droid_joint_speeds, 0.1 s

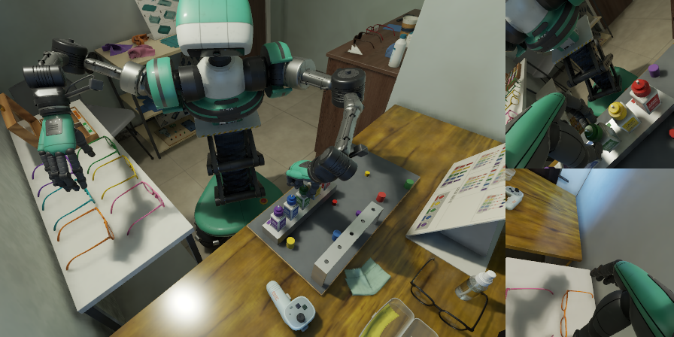R joints 56 120 -20 119 110 -63 18, 444 -398 277, 0 0 -100, 100 0 0, 96, tips 15 -12 123, 21 106 124, 4 106 125, -13 107 122, -28 104 102. L joints 115 31 -100 67 130 -109 -121, 531 161 123, 0 0 -100, 95 32 0, 30, tips 15 -24 124, 24 -69 125, 6 -70 125, -10 -41 59, -22 -40 55. Torso joints 135. Base. Camera 987 -66 706, -70 12 -70, 22 97 -5

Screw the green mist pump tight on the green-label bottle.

[0.00, 0.00, 0.00, 0.00, 0.00, 0.00, 0.00, 0.00, 0.000, 0.000, 0.000, 0.000, 0.000, 0.000, 0.000, 0.000, 0.000, 0.000, 0.000, 0.000, 0.000, 0.000, 0.000, -0.01, 0.14, 0.04, 0.10, 0.06, 0.15, 0.29, 0.68, 0.000, 0.000, 0.000, 0.000, 0.000, 0.000, 0.000, 0.000, 0.000, 0.000, 0.000, 0.000, 0.001, 0.005, 0.017, 0.000, 0.000, 0.000, 0.00]
